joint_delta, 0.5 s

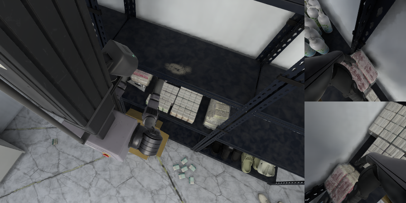R joints 35 -15 71 12 -82 91, 657 -27 927, 18 89 -41, 36 -45 -82, 96, tips 15 -12 123, 26 104 125, 5 106 125, -11 40 66, -27 37 59. L joints 33 -12 76 -4 -83 92, 660 134 917, 31 -70 -65, -30 -72 63, 96, tips 15 12 123, 26 -106 124, 5 -106 125, -11 -40 66, -27 -38 59. Torso joints 562. Base. Camera -137 -283 2152, 40 14 -91, 41 -91 3

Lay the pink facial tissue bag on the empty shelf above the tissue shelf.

R537485371557594479500t500500500i500502500m500500500r500500501l500500500 L500525431424578522500t500500500i500500500m500501500r500501501l500500500 B500500500
